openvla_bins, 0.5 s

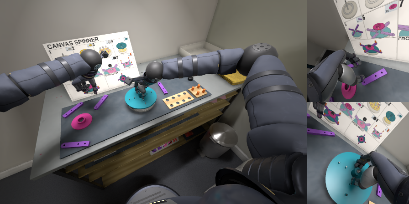R -70 -46 628, -7 68 73, -49 -66 57, 34, tips 14 21 124, 24 71 125, 6 71 125, -10 41 61, -22 40 56. L -325 -58 601, 0 68 74, 96 21 -20, 32, tips 15 -23 125, 24 -70 126, 6 -70 125, -10 -40 66, -21 -39 59. Base. Camera 1356, 0 -68 -74

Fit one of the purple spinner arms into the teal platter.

128 108 107 128 127 124 90 129 129 128 128 128 128 128 128 128 128 128 130 128 128 129 143 144 154 128 128 128 85 128 128 128 128 128 128 128 128 128 128 128 128 128 128 128 128 128 128
